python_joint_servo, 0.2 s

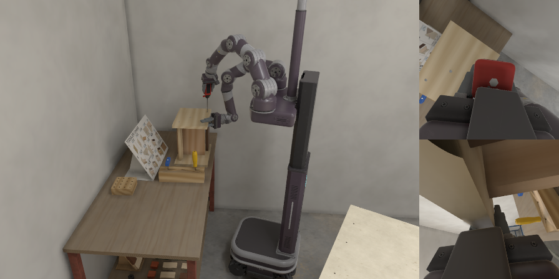R joints -3 81 30 82 -47 -99 80, 472 -7 1046, 65 76 0, 0 0 -100, 22. L joints -37 34 25 71 12 27 -23, 497 -169 1218, 26 -32 -91, -78 -63 -1, 46. Torso joints 961. Base. Camera -223 1785 1908, 30 -84 -45, -94 -34 0
right.servo_j([-0.051, 1.417, 0.520, 1.437, -0.821, -1.729, 1.399])
right.gripper.move(0.022)
left.servo_j([-0.650, 0.592, 0.429, 1.245, 0.208, 0.468, -0.409])
left.gripper.move(0.046)
torso.move(0.961)
base.move(0.000, 0.000, 0.000)

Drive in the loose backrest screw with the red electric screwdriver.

right.servo_j([-0.052, 1.403, 0.523, 1.449, -0.822, -1.725, 1.387])
right.gripper.move(0.000)
left.servo_j([-0.652, 0.603, 0.436, 1.242, 0.206, 0.456, -0.429])
left.gripper.move(0.036)
